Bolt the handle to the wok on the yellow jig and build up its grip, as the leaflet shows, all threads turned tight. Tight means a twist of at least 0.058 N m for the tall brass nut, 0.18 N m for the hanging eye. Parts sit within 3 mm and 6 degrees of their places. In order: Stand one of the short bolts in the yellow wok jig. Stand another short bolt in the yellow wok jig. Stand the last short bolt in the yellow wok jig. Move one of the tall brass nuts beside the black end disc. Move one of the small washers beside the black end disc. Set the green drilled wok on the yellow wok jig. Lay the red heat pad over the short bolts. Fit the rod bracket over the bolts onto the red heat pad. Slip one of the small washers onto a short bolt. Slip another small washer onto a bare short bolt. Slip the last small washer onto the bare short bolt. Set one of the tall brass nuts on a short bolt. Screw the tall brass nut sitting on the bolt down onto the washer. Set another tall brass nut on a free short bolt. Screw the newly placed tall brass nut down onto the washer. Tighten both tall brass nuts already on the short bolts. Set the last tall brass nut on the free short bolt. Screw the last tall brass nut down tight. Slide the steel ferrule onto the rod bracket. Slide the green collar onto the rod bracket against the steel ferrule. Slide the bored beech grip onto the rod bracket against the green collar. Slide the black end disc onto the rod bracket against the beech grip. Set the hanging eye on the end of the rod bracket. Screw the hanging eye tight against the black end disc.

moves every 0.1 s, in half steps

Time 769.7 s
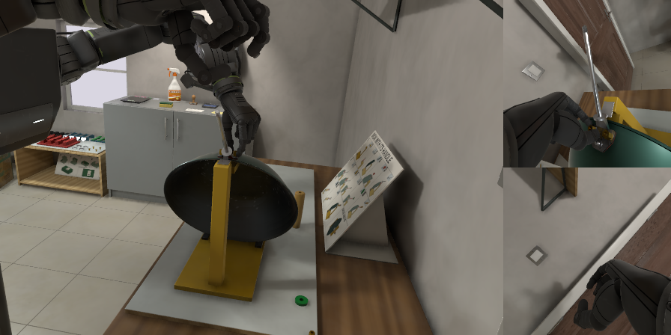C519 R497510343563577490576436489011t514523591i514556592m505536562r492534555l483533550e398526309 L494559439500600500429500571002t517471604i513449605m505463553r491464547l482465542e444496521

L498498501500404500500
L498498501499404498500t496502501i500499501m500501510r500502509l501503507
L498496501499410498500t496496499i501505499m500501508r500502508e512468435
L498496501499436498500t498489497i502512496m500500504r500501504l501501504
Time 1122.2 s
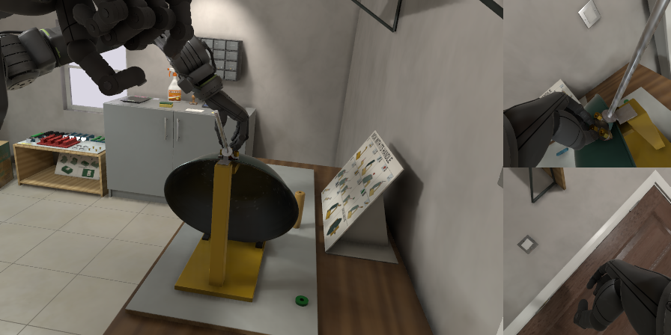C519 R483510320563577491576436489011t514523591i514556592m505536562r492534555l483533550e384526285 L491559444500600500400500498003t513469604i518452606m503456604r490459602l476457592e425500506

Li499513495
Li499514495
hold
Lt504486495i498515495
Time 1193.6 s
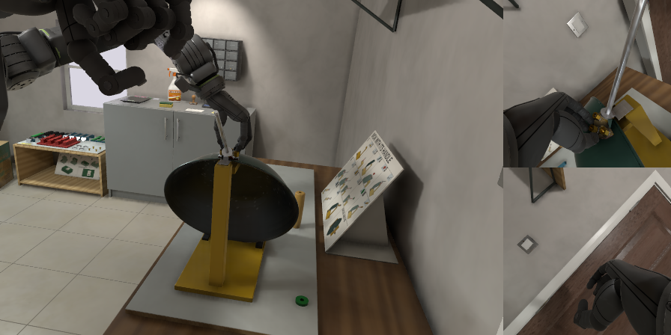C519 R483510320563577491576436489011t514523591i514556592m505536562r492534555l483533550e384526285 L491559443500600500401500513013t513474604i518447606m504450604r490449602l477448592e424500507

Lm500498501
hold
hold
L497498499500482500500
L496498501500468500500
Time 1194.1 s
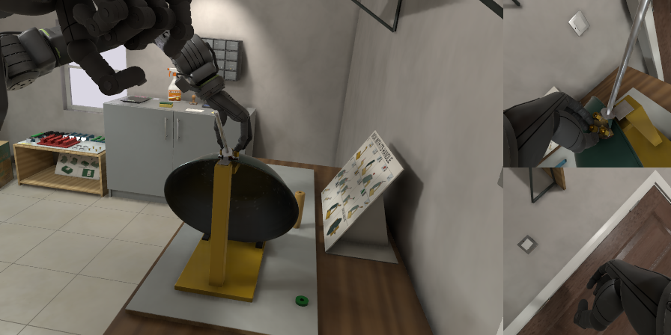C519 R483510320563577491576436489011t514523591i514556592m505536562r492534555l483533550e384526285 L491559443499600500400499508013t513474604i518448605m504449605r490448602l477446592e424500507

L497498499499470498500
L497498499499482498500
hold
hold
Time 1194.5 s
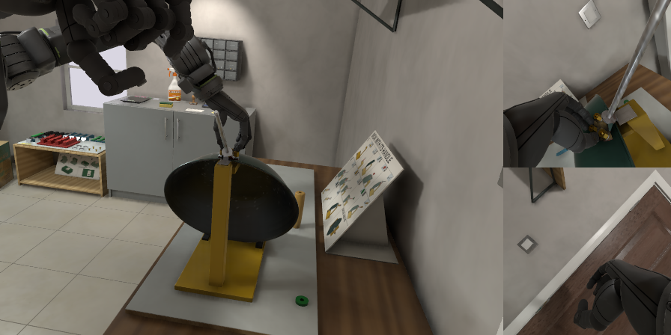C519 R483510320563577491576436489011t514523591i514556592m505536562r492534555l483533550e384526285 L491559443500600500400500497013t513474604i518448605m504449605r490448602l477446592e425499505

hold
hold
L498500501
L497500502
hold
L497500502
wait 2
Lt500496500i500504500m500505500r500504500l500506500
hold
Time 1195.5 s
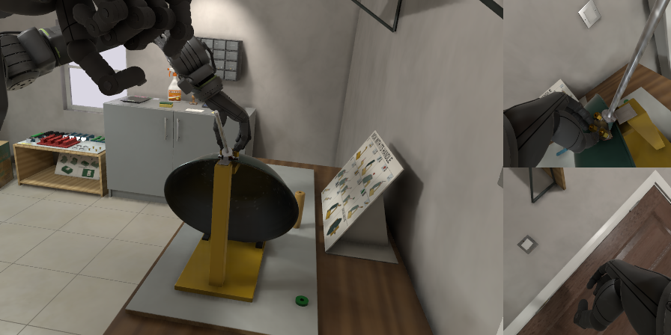C519 R483510320563577491576436489011t514523591i514556592m505536562r492534555l483533550e384526285 L491559443500600500400500497013t513474604i518448605m504449605r490448602l477446592e425499505

Lt500496500m500505500r500504500l500506500
Lt500496500i500499500m500505500r500504500l500506499
Lt500499500m500505500r500504500
Lt500495498i500504499m500501499r500505500
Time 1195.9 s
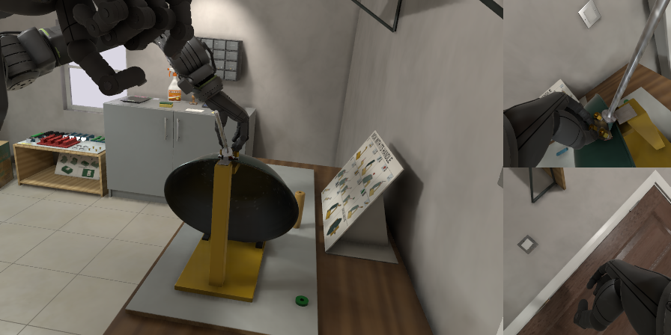C519 R483510320563577491576436489011t514523591i514556592m505536562r492534555l483533550e384526285 L491559443500600500400500497005t513470605i518449605m504455605r490453602l477455592e425499505

Lt502484494i499511497m500502498
Lt503474487i499516494m500504496
Lt504473486i499517493m500505497
Lt504473486i499518492m500504498r500502500
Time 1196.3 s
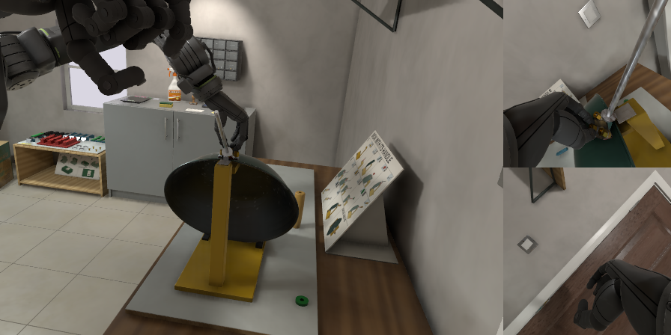C519 R483510320563577491576436489011t514523591i514556592m505536562r492534555l483533550e384526285 L491559443500600500400500497000t512467603i518450606m504459602r490457602l477456591e425499505

Lt504475487
Lt504475487i498519492m500503499l500501500
hold
Lt505474487
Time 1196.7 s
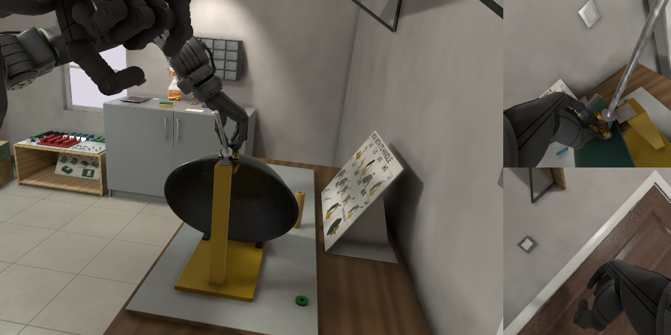C519 R483510320563577491576436489011t514523591i514556592m505536562r492534555l483533550e385526285 L491559444500600500400500497000t511465603i523453605m503461602r490459602l476457591e425499505

Lt507474487m501503499r500501500l500502500
Li492517492m501504499
hold
Lt509475487i493520491r500501500
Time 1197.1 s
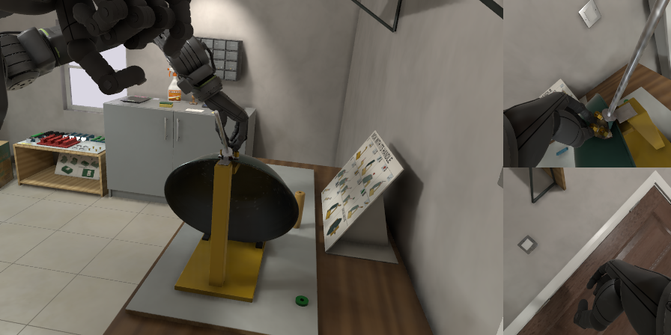C519 R483510320563577491576436489011t514523591i514556592m505536562r492534555l483533550e384526285 L491559443500600500400500497000t509464603i519451606m504459604r490460602l476459591e425499505

hold
hold
Lt513474486i499521490m500504498
hold
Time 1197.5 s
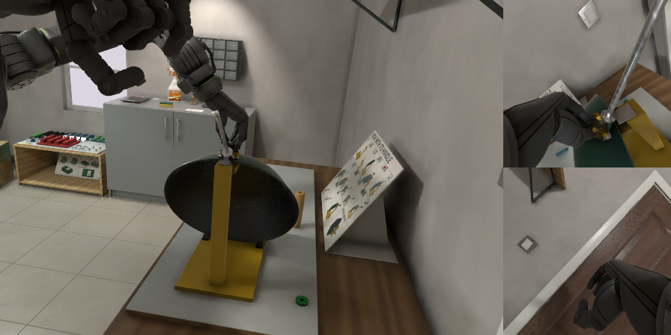C519 R483510320563577491576436489011t514523591i514556592m505536562r492534555l483533550e384526285 L491559443500600500400500498000t508465603i517451606m504461603r490460602l476459591e425499505

hold
hold
hold
Lt511473485i497522489
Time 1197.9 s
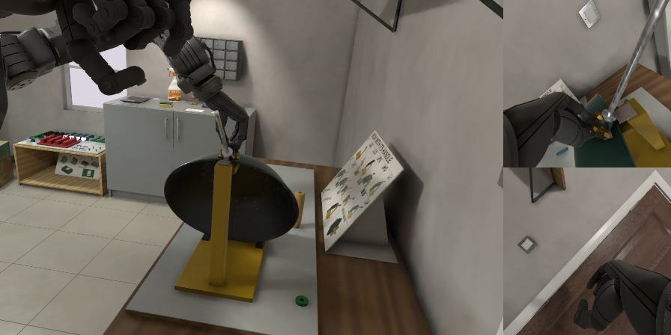C519 R483510320563577491576436489011t514523591i514556592m505536562r492534555l483533550e385526285 L491559443500600500400500497000t511465604i520452606m503461603r490460602l476459591e425499505

hold
hold
Lt512473485i499522489
hold
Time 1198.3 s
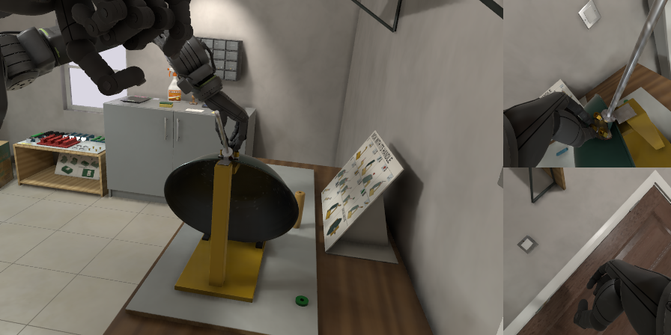C519 R483510320563577491576436489011t514523591i514556592m505536562r492534555l483533550e385526285 L491559443500600500400500498000t511466604i517451606m503462603r490460602l476459591e425499505

hold
hold
hold
hold
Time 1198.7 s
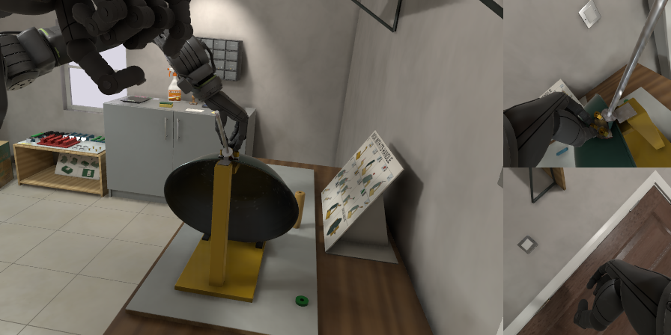C519 R483510320563577491576436489011t514523591i514556592m505536562r492534555l483533550e385526285 L491559444500600500400500497000t514466604i517450606m504463602r490460602l476459591e425499505

Lt507473485
hold
hold
hold
L500500500500516500500
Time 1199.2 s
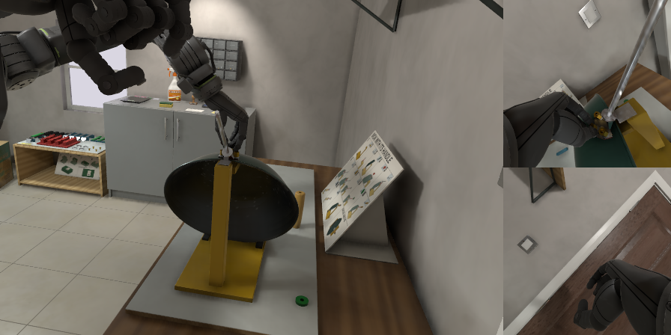C519 R483510320563577491576436489011t514523591i514556592m505536562r492534555l483533550e385526285 L491559443500600500400500498000t514466604i517450606m504464602r490460602l476459591e425499505

L500500500500528500500
L500498500500526500500
L500498500500516500500
Lt505473486
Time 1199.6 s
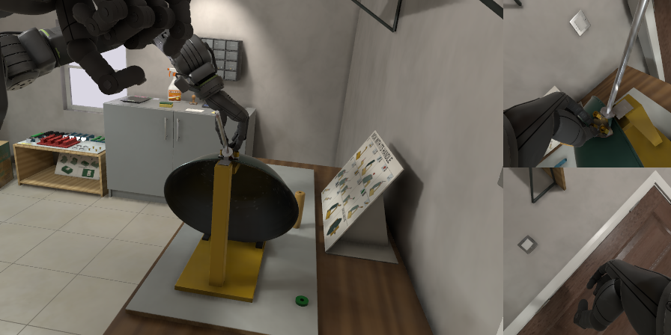C519 R483510320563577491576436489011t514523591i514556592m505536562r492534555l483533550e385526285 L491559444500600500401500511000t516466604i516450606m504465602r490460602l476459591e424500507

hold
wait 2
Lt503479491i500518493
Lt501493498i500506498
Lt500501500i500499500m500499500r500499500
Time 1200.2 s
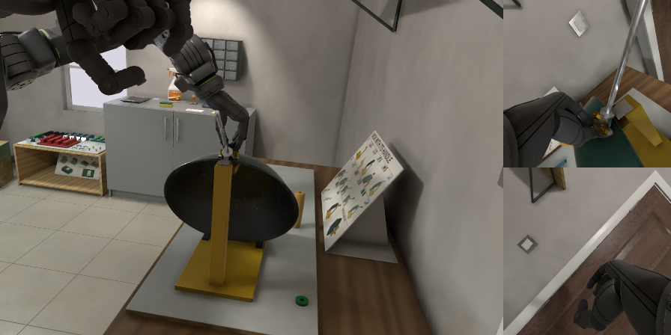C519 R483510320563577491576436489011t514523591i514556592m505536562r492534555l483533550e385526285 L491559443500600500401500511000t515468605i516450606m504465602r490460602l476459591e424501507

L499500498i500498500m500498500r500498500l500498500
Lt501501499i500498500m500497500r500497500l500497500
Lt501501499i500498499m500497500r500497500l500496500
Lt500504499i500495499m499492501r500493500l500493500
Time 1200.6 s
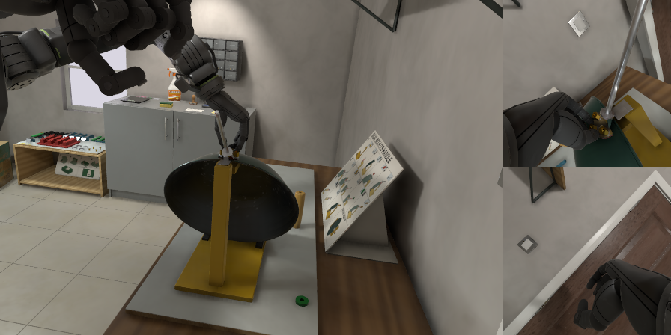C519 R483510320563577491576436489011t514523591i514556592m505536562r492534555l483533550e384526285 L491559443500600500401500511003t515470604i516448606m504462601r490458602l476456591e424501507

Lt499505500i501498500m499489503r500492500l500491500
Lt498504500i501501500m500489503r500491500
Lt498501501l500495500
Lm500496501
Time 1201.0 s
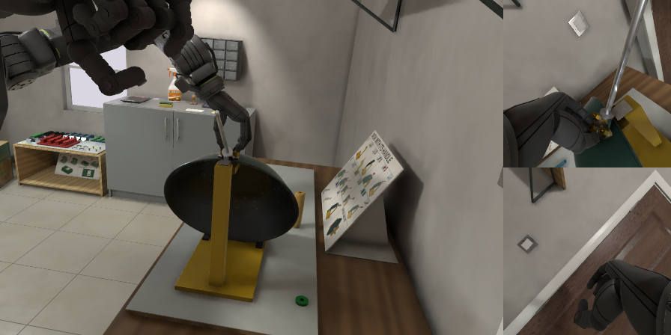C519 R483510320563577491576436489011t514523591i514556592m505536562r492534555l483533550e384526285 L491559443500600500401500511013t513474604i517447606m504450604r490448602l476447591e424501507

Lm500498501
Lt500499500
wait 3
L498498501500494500500
L498498501500490500500
L498498501500490500500
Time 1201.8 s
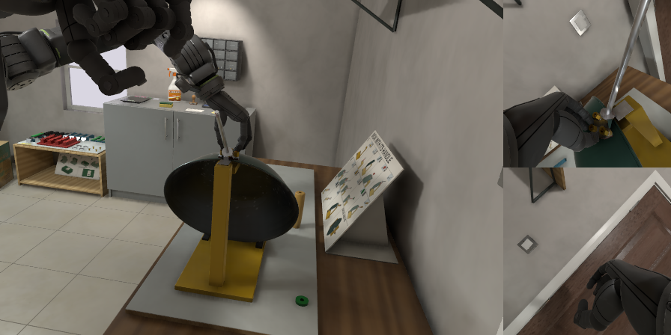C519 R483510320563577491576436489011t514523591i514556592m505536562r492534555l483533550e384526285 L491559443500600500400500509013t513473605i517447606m503449605r490447602l476446591e424500507

hold
hold
hold
Lt500496500i501504500m500503500r500502500l501502500
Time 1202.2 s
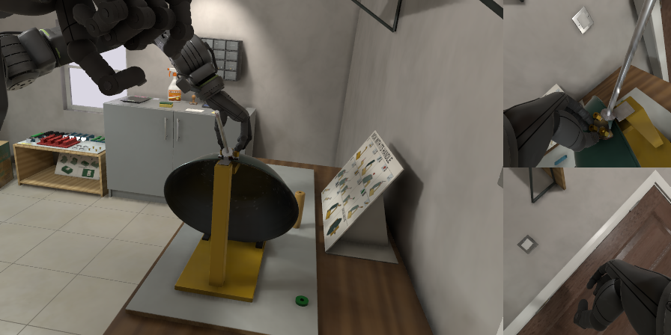C519 R483510320563577491576436489011t514523591i514556592m505536562r492534555l483533550e384526285 L491559443500600500400500506013t513473605i517448606m503449605r490447602l476447591e424500506

Lt500494500i501506500m500505500r500504500l501504500
Li500506500m500505500r500504500l500504500
Lt500496500i500502500m500505500r500504500l500504500
Lt500499499m500505500r500504500l500504500
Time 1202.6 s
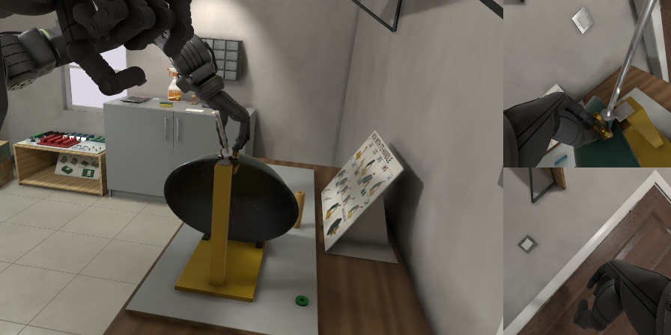C519 R483510320563577491576436489011t514523591i514556592m505536562r492534555l483533550e384526285 L491559443500600500400500506005t513470605i518450606m503455605r490452602l477451591e424500506

Lt500493498i500506498m500501499r500508500l500507500
Lt501486495i499510496m500501498
Lt502480492i499514495m500502498
Lt502479492i499514495
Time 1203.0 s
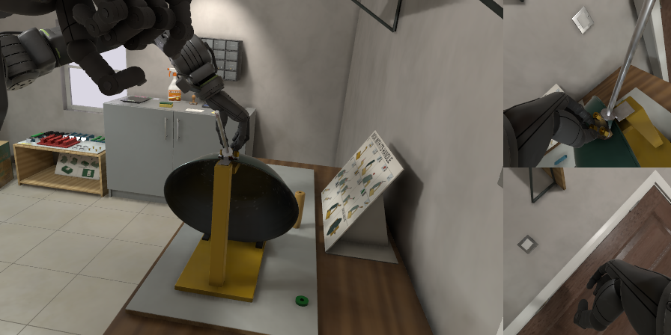C519 R483510320563577491576436489011t514523591i514556592m505536562r492534555l483533550e384526285 L491559443500600500400500506001t513468604i518451606m503457604r490459602l477457591e425500506

Lt502480492
hold
Lt503482492i498515494
hold
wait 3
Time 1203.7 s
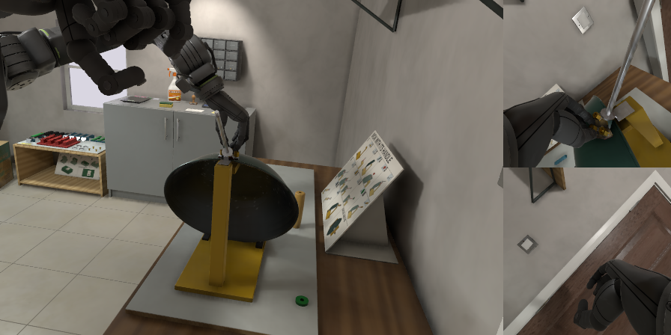C519 R483510320563577491576436489011t514523591i514556592m505536562r492534555l483533550e385526285 L491559443500600500400500506000t512467604i518451606m503458603r490459602l477458591e425500506

L498498501500516500500
L500498500500528500500
L501498502500528500500e494504509
hold
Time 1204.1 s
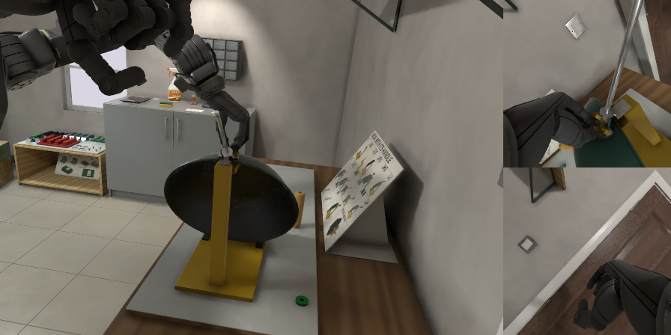C519 R483510320563577491576436489011t514523591i514556592m505536562r492534555l483533550e385526285 L491559443500600500401500515000t512467604i518451606m503458603r490459602l477458591e424501508

L498498501
hold
hold
Lt504482493
hold
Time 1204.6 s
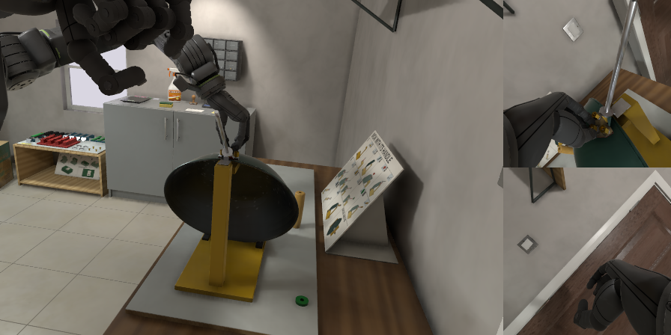C519 R483510320563577491576436489011t514523591i514556592m505536562r492534555l483533550e385526285 L491559443500600500402500520000t513468604i518451606m503458603r490459602l477458591e423501508

hold
L500500500500514500500
L500500500500524500500
L500498500500524500500
L498498501
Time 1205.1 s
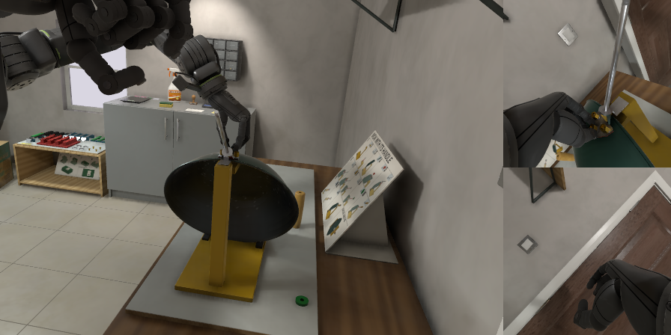C519 R483510320563577491576436489011t514523591i514556592m505536562r492534555l483533550e385526285 L491559443500600500404500528001t513468605i518451606m503458603r490459602l477458591e423502509

hold
hold
hold
hold
L497500499500512500500
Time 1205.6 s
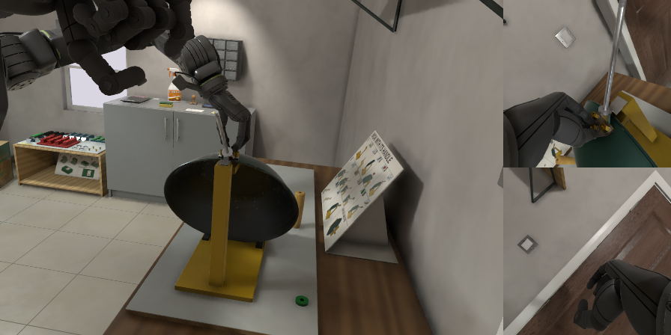C519 R483510320563577491576436489011t514523591i514556592m505536562r492534555l483533550e385526285 L491559443500600500405500532001t514468605i518451606m503458603r490459602l477458591e423502510

L499500498500522500500
L499500498500520500500
L499498498499512498500
hold
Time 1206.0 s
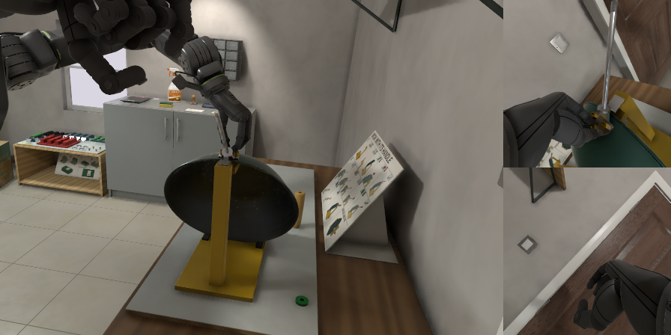C519 R483510321563577491576436489011t514523591i514556592m505536562r492534555l483533550e385526285 L492559444500600500409500541001t514468605i518451606m503458603r490459602l477458591e422503510

L496500498500502500500
hold
hold
L498500497500494500500t501478490i499517493m500501499
L498500497500490500500t502474488i499519492m500502499
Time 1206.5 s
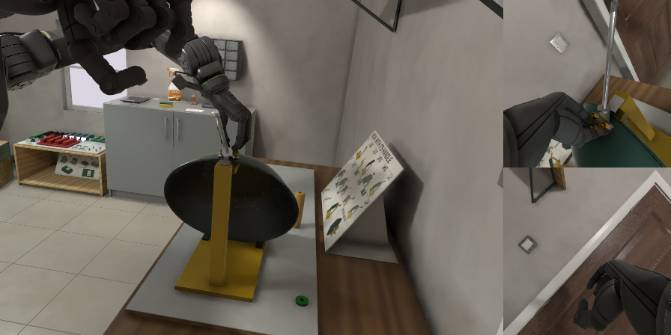C519 R483510320563577491576436489011t514523591i514556592m505536562r492534555l483533550e385526285 L492559444500600500409500541001t514468605i518451606m503458603r490459602l477458591e422503511

L498500497500486500500t502474487
L498500497500488500500t503474487i499520491m500502499
Lt505474487i503521491
L498498501500496500500
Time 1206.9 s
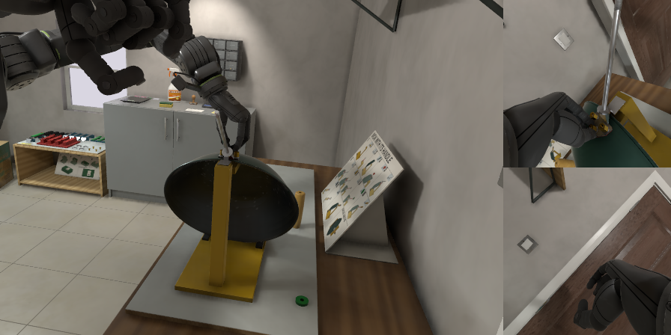C519 R483510320563577491576436489011t514523591i514556592m505536562r492534555l483533550e385526285 L491559443500600500406500534000t511467604i517451606m503460602r490459602l477458591e423503510

hold
hold
hold
hold
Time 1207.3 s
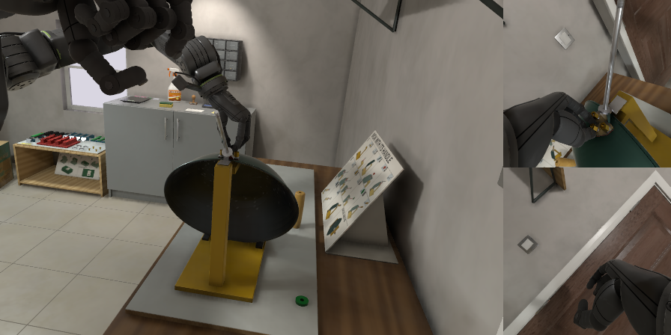C519 R483510320563577491576436489011t514523591i514556592m505536562r492534555l483533550e385526285 L491559444500600500406500533000t511466604i520452606m503460602r490459602l477458591e422503510

L498498497
hold
hold
L498498497500510500500t507477489i497519492
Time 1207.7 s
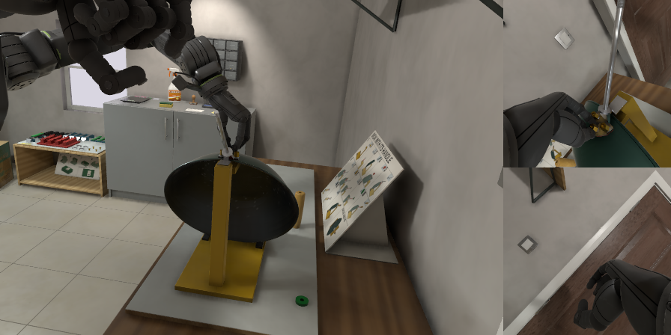C519 R483510320563577491576436489011t514523591i514556592m505536562r492534555l483533550e385526285 L492559444500600500406500534000t510466604i520452606m503460602r490459602l477458591e422503510

L498498497500518500500e500498500
Lt508478490i498518492
L500498500500510500500
hold
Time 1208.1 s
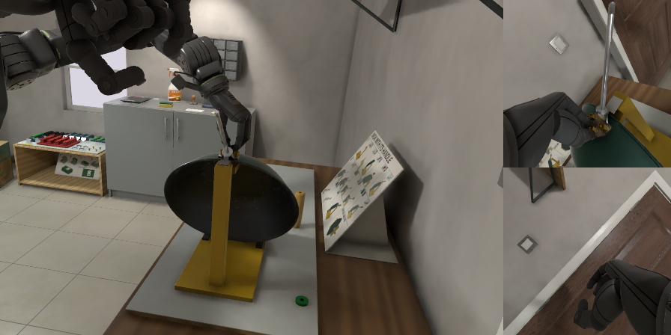C519 R483510320563577491576436489011t514523591i514556592m505536562r492534555l483533550e384526285 L491559443500600500409500542000t510467604i513451606m503461602r490459602l477458591e422503510

Lt509477490m500499501
hold
hold
L498498501502508499500t508478490i503517493
L498498501502516499500t508479491
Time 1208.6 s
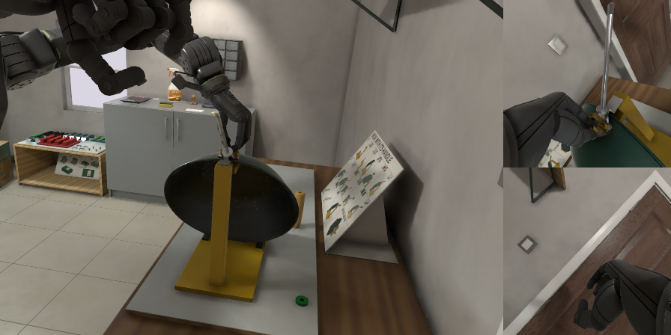C519 R483510320563577491576436489011t514523591i514556592m505536562r492534555l483533550e384526285 L492559443500600500410500544000t512467604i517452606m503460603r490459602l477458591e422503510

L498500501500516500500t507480492i502516494
Lt505481493m500499500
Lt504482493i497515494
hold
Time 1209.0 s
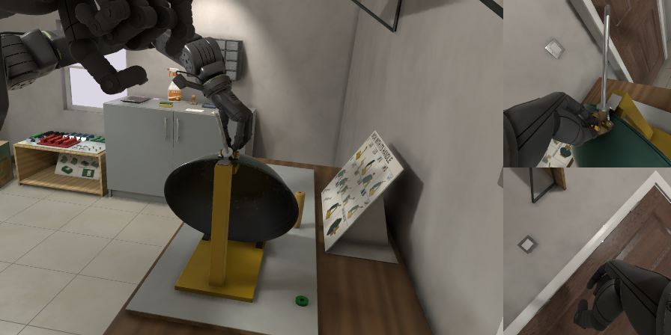C519 R483510321563577491576436489011t514523591i514556592m505536562r492534555l483533550e384526285 L492559444500600500413500549000t513467605i521452606m503459603r490459602l477458591e422504511

hold
Lt506483493
hold
Lt507484493
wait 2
Lt503491497i499508497
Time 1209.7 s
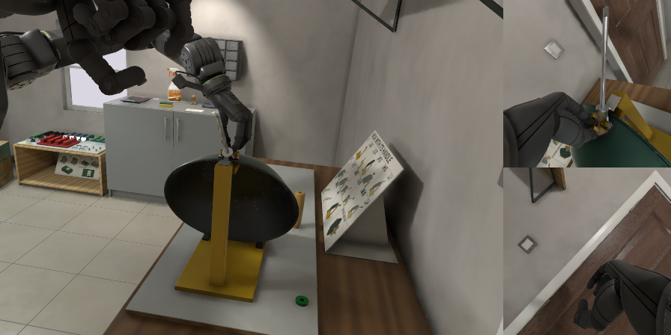C519 R483510320563577491576436489011t514523591i514556592m505536562r492534555l483533550e384526285 L492559443500600500413500549000t512468604i518452606m503459603r490459602l477458591e422504511

Lt500499500i500499500
L497500499t500501500m500499500r500499500l500499500
Lt500501500i500498500m500498500r500498500l500498500
Lt501502500i500497500m500497500r500497500l500497500
L497500499t501502500i500496500m500496500r500496500l500496500
Lt501504500i500494500m500494502r500490500l500493500
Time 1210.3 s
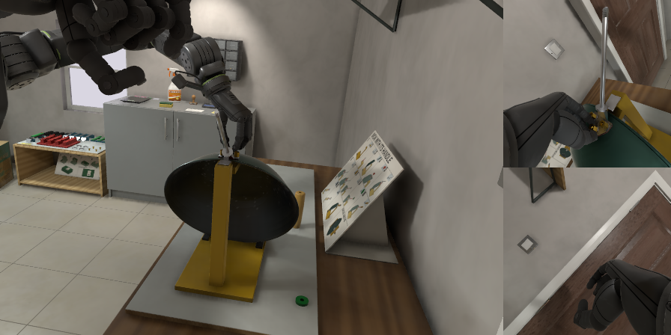C519 R483510320563577491576436489011t514523591i514556592m505536562r492534555l483533550e384526285 L491559443500600500413500549005t512471605i518451606m503455603r490456602l477454591e422504511

Li500494500m500494502l501493500
Li500494500m500495502l500493500
Li500495500m500497501
Li500495500
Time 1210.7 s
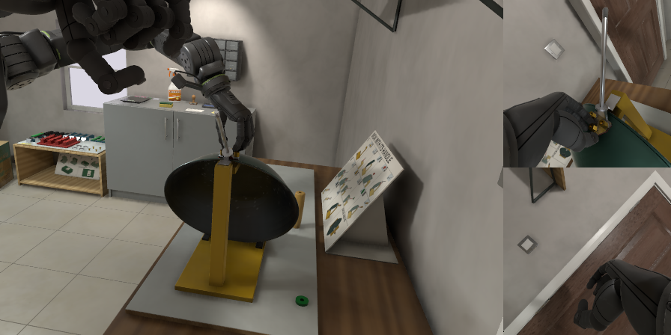C519 R483510320563577491576436489011t514523591i514556592m505536562r492534555l483533550e385526285 L491559443500600500413500549011t512473605i517449605m503449605r490448602l477446591e422504511

Lm500499500
L499498498m500499500
L498496501i500494501
L498490501
L497484499
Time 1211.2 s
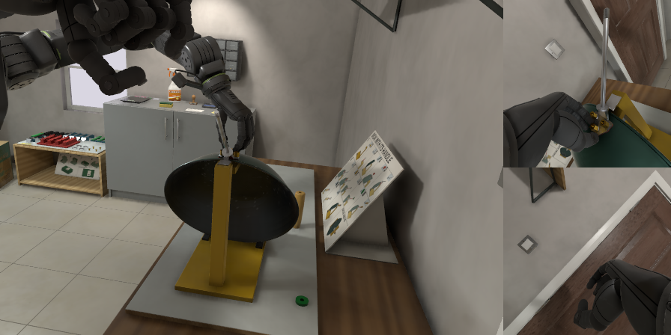C519 R483510320563577491576436489011t514523591i514556592m505536562r492534555l483533550e384526285 L491558444500600500413500549013t512473605i517446605m503448605r490448602l477446591e422504511

L499484498500486500500i501496501
L498488497500460500500i501498501
L498492497500434500500i501500501
L498494497500416500500i500502501e520464458
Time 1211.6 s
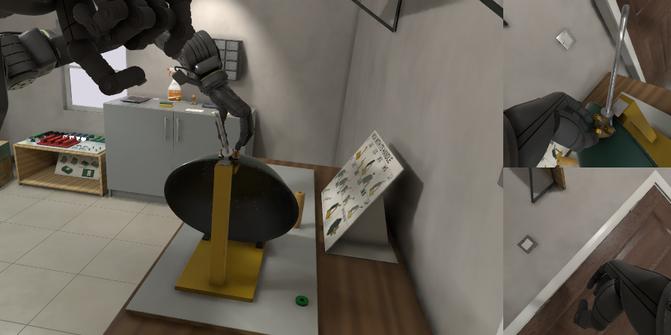C519 R483510320563577491576436489011t514523591i514556592m505536562r492534555l483533550e384526285 L491557443499600500405500532015t512474605i518444606m503448605r490448602l477446591e422501510

L499498498502412499500i500504500
L500498500502412499500
L500498500502428499500
L498498501
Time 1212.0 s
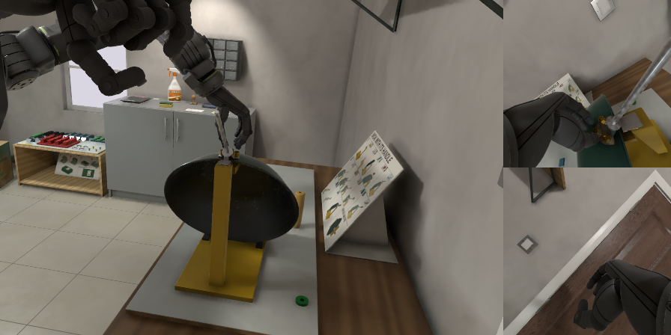C519 R483510320563577491576436489011t514523591i514556592m505536562r492534555l483533550e384526285 L492556443500600500401500483013t512474605i518447606m503448605r490448602l477446591e426496501

L497498502500480500500
hold
hold
L498500501
hold
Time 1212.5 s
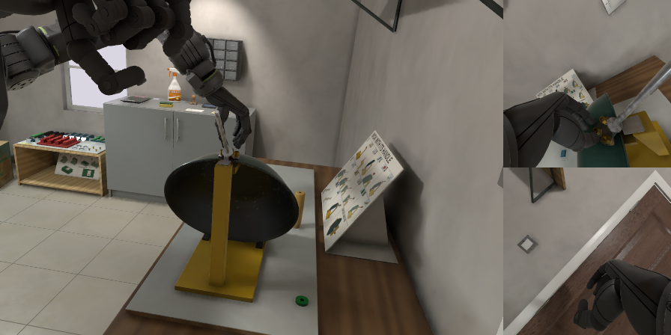C519 R483510320563577491576436489011t514523591i514556592m505536562r492534555l483533550e384526285 L492556443500600500403500475013t512474605i518448606m503448605r490448602l477446591e427496500

L497502502
L495502503500498500500
L493504504
L495508503e503496493
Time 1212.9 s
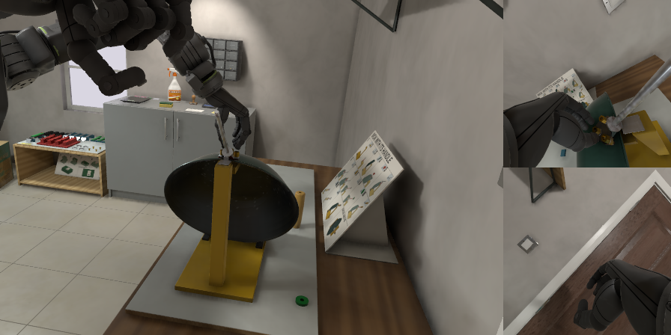C519 R483510320563577491576436489011t514523591i514556592m505536562r492534555l483533550e384526285 L491557443499600500403500474013t512474605i518448606m503448605r490448602l477446591e427496500

L497510502500498500500e503498493
L498510501
L498508501
L498506501
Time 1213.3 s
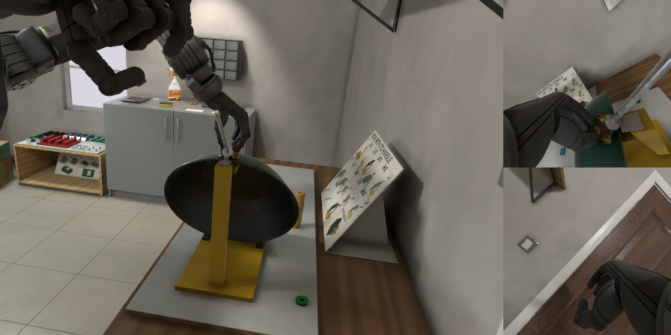C519 R483510320563577491576436489011t514523591i514556592m505536562r492534555l483533550e384526285 L491558443499600500404499473013t512474605i518448606m503448605r490448602l477446591e427496499

hold
hold
hold
L497500499
L496500498
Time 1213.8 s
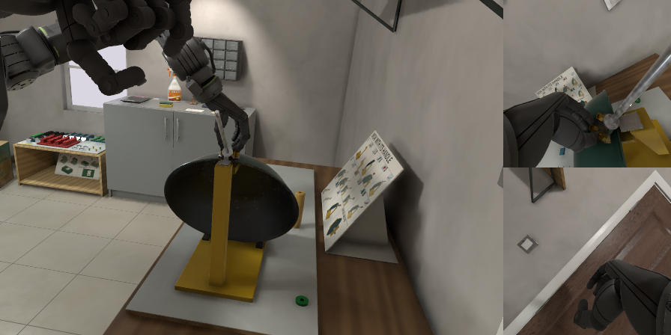C519 R483510320563577491576436489011t514523591i514556592m505536562r492534555l483533550e384526285 L491559443499600500404499473013t512474605i518448606m503448605r490448602l477446591e428496499

hold
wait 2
Lt501494500i500502499m500505500r500504500l500504500
hold
Lm500505500r500504500l500504500
